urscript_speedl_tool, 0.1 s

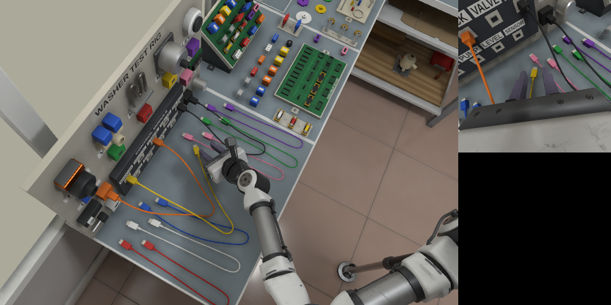R 29 1011 432, -50 58 65, 79 0 61, 30. Camera 1095, 8 92 39, 100 -9 0

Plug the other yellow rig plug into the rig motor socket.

speedl(in_tool([-0.074, -0.028, 0.163, 0.00, 0.00, 0.00]), a=5)
rq_move(186)
